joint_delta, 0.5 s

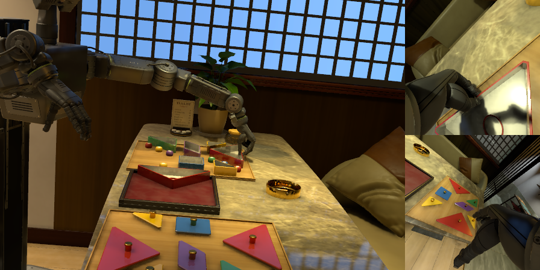R joints -64 73 92 125 88 -81 17, 365 -441 263, 0 0 -100, 100 0 0, 81, tips 13 -10 103, 18 89 104, 3 90 105, -11 90 102, -24 88 86. L joints 87 41 -115 37 107 -49 11, 650 451 34, -23 -6 -97, -94 -25 24, 0, tips 13 -32 104, 20 -42 105, 5 -43 105, -9 -34 53, -18 -33 48. Torso joints 624. Base. Camera 881 -1416 539, -20 95 -23, 97 23 10

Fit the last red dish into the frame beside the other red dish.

R500500500500500500499500 L597536480624442450594500t507461473i494520488m497519487r500500497l500499497 B500500500
